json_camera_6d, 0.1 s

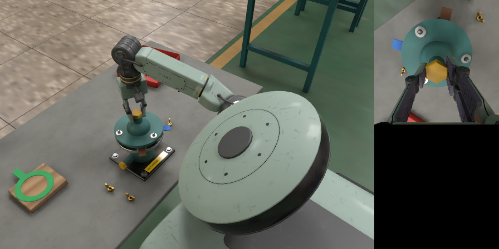R -171 -37 1143, 1 71 71, -92 28 -27, 34. Base. Camera 1004, 0 -70 -71
{"arm": {"position": [-0.171, -0.037, 1.143], "rotation": [0.395, 0.648, -0.651, -0.919, 0.285, -0.273], "gripper": 0.034}, "base": [0.000, 0.000, 0.000]}

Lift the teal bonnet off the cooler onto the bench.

{"arm": {"position": [-0.171, -0.040, 1.140], "rotation": [0.394, 0.648, -0.652, -0.919, 0.284, -0.274], "gripper": 0.000}, "base": [0.000, 0.000, 0.000]}
